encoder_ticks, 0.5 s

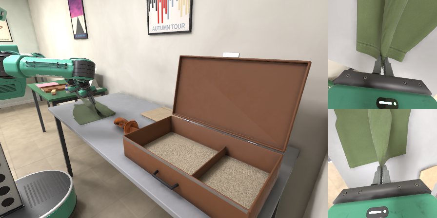R joints 87 52 -105 126 -119 74 -10, 497 -209 936, 27 0 -96, 96 0 27, 4. L joints 87 48 -112 113 -119 63 -16, 561 226 884, 28 0 -96, -96 1 -28, 8. Torso joints 688. Base. Camera -18 -1463 1345, 66 66 -35, 70 -71 -1
3034,2638,849,3484,696,2887,1937,4,3034,2596,777,3334,691,2769,1869,8,688,0,0,2048

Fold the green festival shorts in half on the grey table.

2951,2653,785,3571,451,2886,2076,0,2988,2619,756,3399,484,2758,1994,4,687,0,0,2048
